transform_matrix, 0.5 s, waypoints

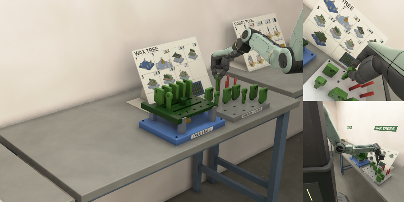R 169 -624 122, 6 -11 -99, 47 -87 13, 0, tips 20 45 148, 22 66 150, 8 53 80, -14 49 71. Base. Camera 1071 1332 863, -26 -89 -38, -96 28 2
matrix: 0.879 0.473 0.056 0.169 0.476 -0.872 -0.113 -0.624 -0.005 0.126 -0.992 0.122; gripper: 0.000; thumb: 0.020 0.045 0.148; index: 0.022 0.066 0.150; middle: 0.008 0.053 0.080; ring: -0.014 0.049 0.071
base: 0.000 0.000 0.000

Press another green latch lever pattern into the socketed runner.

matrix: 0.656 0.749 0.090 0.212 0.755 -0.651 -0.080 -0.591 -0.001 0.121 -0.993 0.207; thumb: 0.021 0.054 0.145; index: 0.024 0.056 0.147; middle: 0.008 0.054 0.076; ring: -0.014 0.052 0.067
